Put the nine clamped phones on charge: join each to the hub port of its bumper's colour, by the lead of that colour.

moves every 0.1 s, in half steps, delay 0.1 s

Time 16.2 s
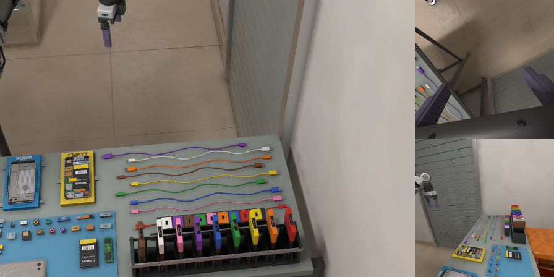C550 R436835640500600501515499599110e359811674

hold
R500494500
R500480500e500482500
R500468500e500466500
R500464500e500462500
R500474500e500472500
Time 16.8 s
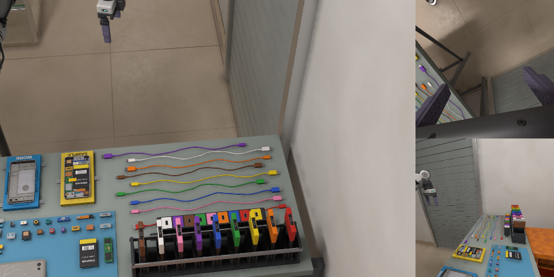C550 R436830640500600501515499599110e359807673

hold
hold
hold
hold
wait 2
B501502499
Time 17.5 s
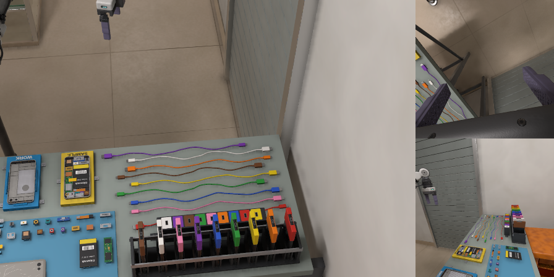C550 R436828640500600501515499599110e359803674

B501504496
B502507494
B503509491
B504512489
B505514486
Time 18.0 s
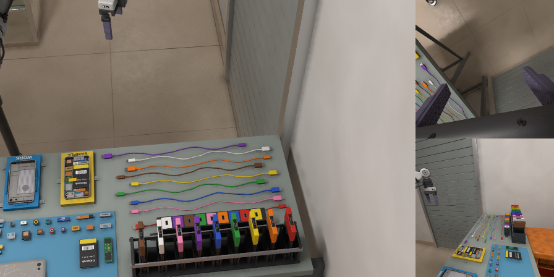C550 R438828640500600501517499599110e362803675

B506517484
B507520482
B508522480
B509524478
B509526476
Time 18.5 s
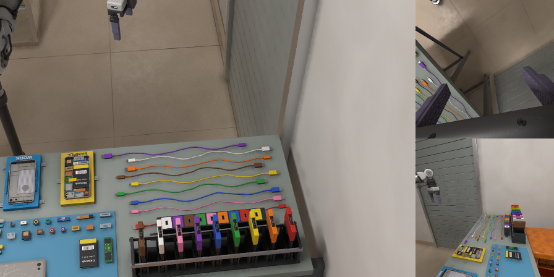C550 R446828639500600501523499597110e372803679

B510528474
B511530472
B512532470
B512534468
B513536466
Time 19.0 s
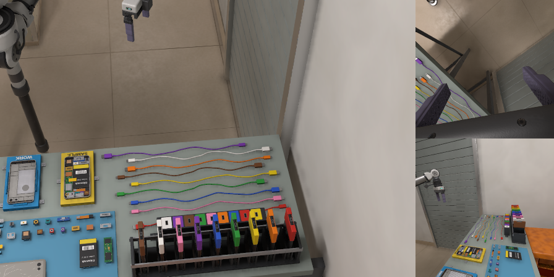C550 R458828637500600501533499594110e389803684

B513537465
B514539464
B515540463
B515541462
B515542461
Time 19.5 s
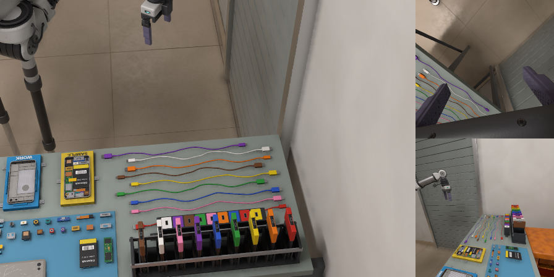C550 R474828633500600501545499589110e411803689

B516543460
B517543459
B517544458
B517545458
B516545458
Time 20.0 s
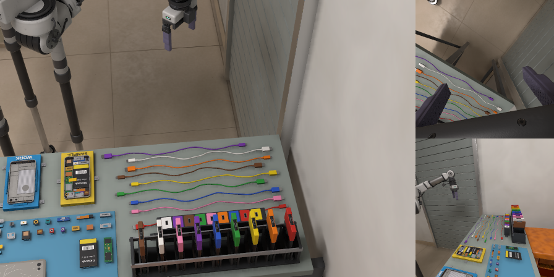C550 R491828625500600501559499581110e438803690

B516545458
B517545458
B517544458
B517544459
B516544459
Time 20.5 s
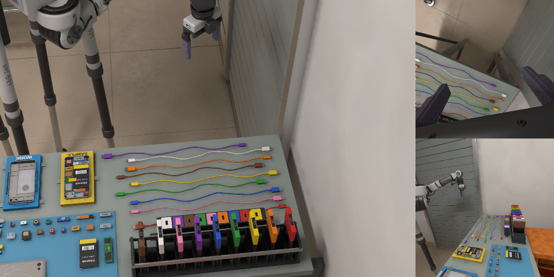C550 R507828615500600501571499571110e465803687

B516543459
B516542460
B515541462
B515540463
B514539463
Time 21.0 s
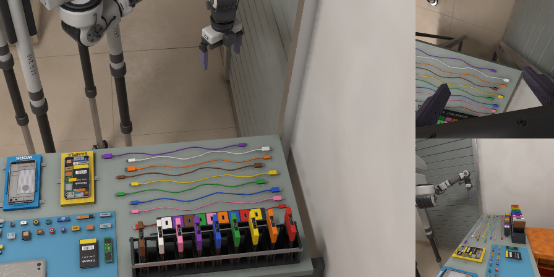C550 R521828602500600501581499559110e490803680

B514538464
B513537466
B513535468
B512533470
B511531471
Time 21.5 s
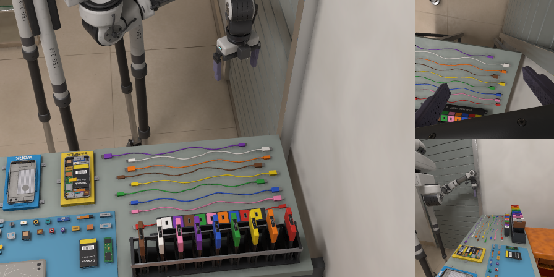C550 R531828590501600501588499548110e511803671

B510529473
B510527475
B509524477
B508522479
B507520481
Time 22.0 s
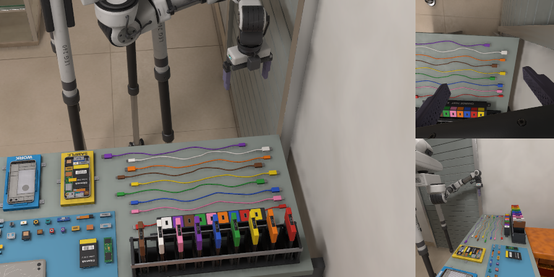C550 R538828579501600501592499538110e526803663

B506518483
B505516485
B504513488
B504510491
B503507493
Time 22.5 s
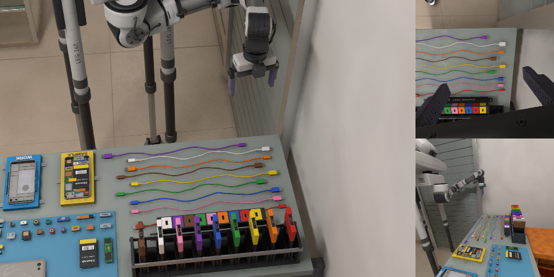C550 R541828573501600501595499533110e535803657

B502505495
hold
hold
hold
hold
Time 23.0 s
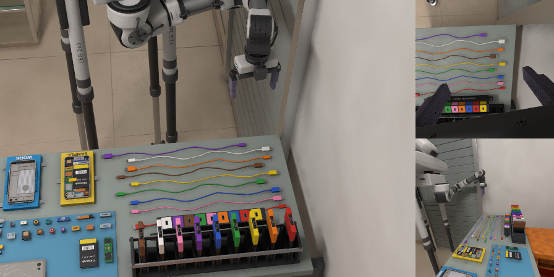C550 R542828571501600501595499531110e537803655

hold
hold
R495500496499500502500
R485504486496502505500e501500498
R475506473491504508500e501496496
R461508463489506512500e501492496
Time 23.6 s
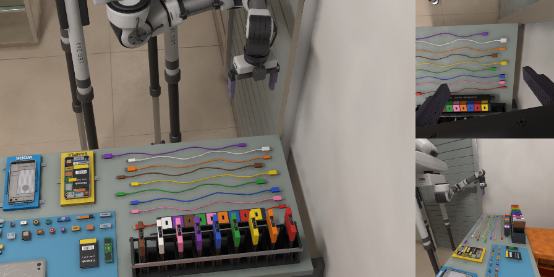C550 R540828570499600499595501531110e537803655

R447510455485506516500e500490493
R434508445482506521500e502492491
R420506437478506526500e503494490
R405502433476504532500e502490487
R393494432475502539500e502490487
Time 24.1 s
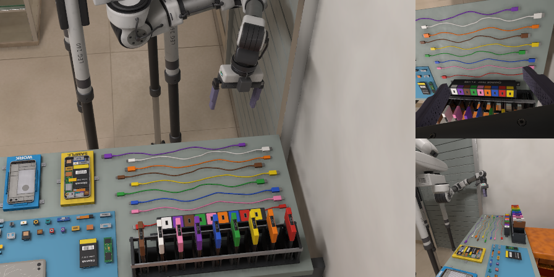C550 R525831556482597485595521524110e537801652

R386488432476498545500e502488484
R381480432478494549500e502486484
R379470434479490552500e501484486
R384460435482484554500e502486481
R395454436487478558500e502488481
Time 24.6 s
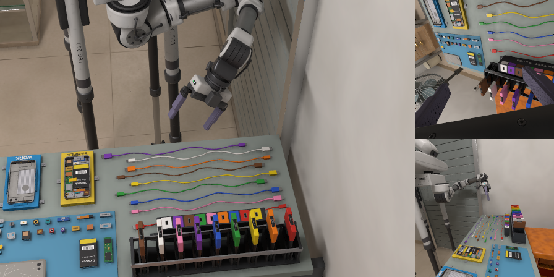C550 R493827538446577465576562518110e538796648

R410452437491472561500e500486483
R427452437494468561500e500486483
R445458436499462557500e500486483
R465468436506458555500e500486480
R483478440510454553500e499486482
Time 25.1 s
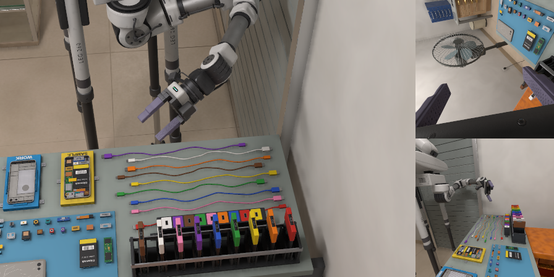C550 R470815521428539443527592528110e538792642

R502492444514452548500e498486483
R516510449517452543500e499488484
R525524457521452538500
R534536465523454532500
R537542475522456527500
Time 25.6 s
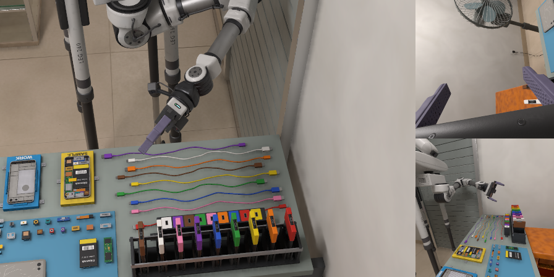C550 R471815506447521418472587541110e537788637

R536548485522458521500e498490486
R535550494522462517500e498492489
R534548501520468513500e497490490
R529542505518474509500e496488492
R524534505515478506500
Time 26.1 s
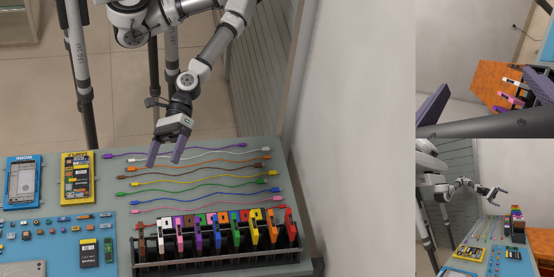C550 R481827503475531408441570540110e537785634

R516526505510484503500
R509516504506490502500
hold
hold
hold
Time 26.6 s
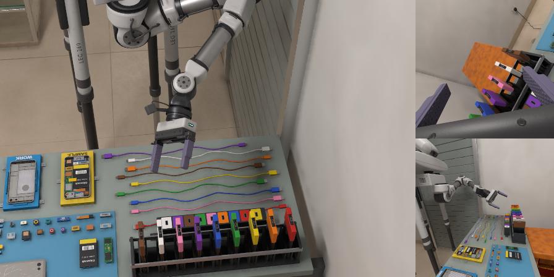C550 R485833504485538409433564538110e536784632

Re503510500
Re508524503
R500500500502500501460e511530506
R506488502505496504460e498496506
R516474505511490508460e482454511
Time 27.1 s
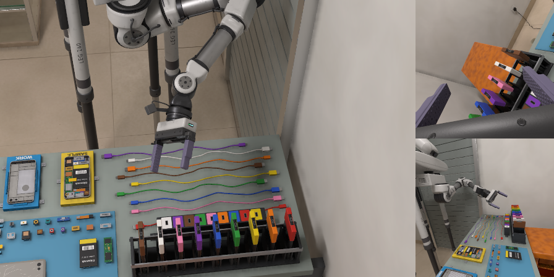C550 R485833504485539409433564538110e538788633

R537490511521476518500e480454513
R555520517533462530460e494486508
R570544520539450535460e508520499
R573556523539442535460e515532486
R573560526534436531461e515536476
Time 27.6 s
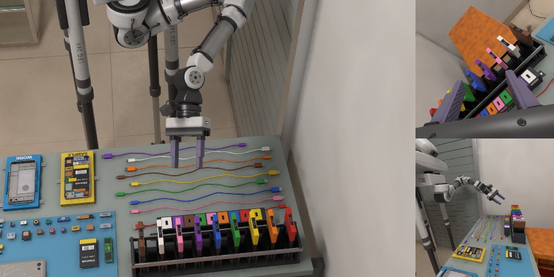C550 R499837508502560420410536525055e536783635

R573562526529430525500e517540468
R573562526523426520500
R573562526519424514500
R573562526513422510500
R573562526508422503500
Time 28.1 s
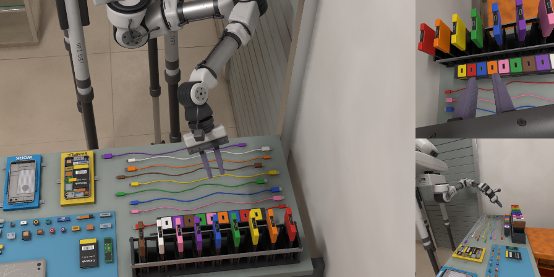C550 R519853515533579449407517466023e539791626

R573564526501422498500
R573564526496420492500
R573562526491422486500
R573564526487424480500e499536439
R572566527484428475500e494536435
